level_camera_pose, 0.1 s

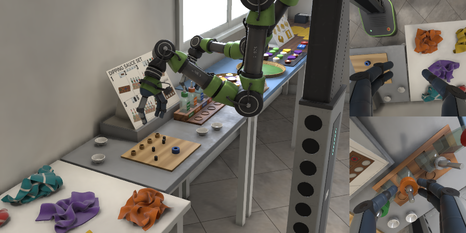R 77 827 2252, 9 99 5, 88 -11 46, 41, tips 0 -30 145, 12 27 146, -12 28 146. L -90 656 1497, 0 100 0, -64 0 -77, 59, tips 0 38 145, 12 -38 146, -12 -38 146. Base. Camera 968, -1 40 92, 100 1 0
R519707813509599505588489546041t500500500i500500500m500500500 L477664624500600500436500423059t500500500i500500500m500500500 B500500500

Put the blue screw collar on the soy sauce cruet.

R519707813509599506586489550040t500501500i500501500
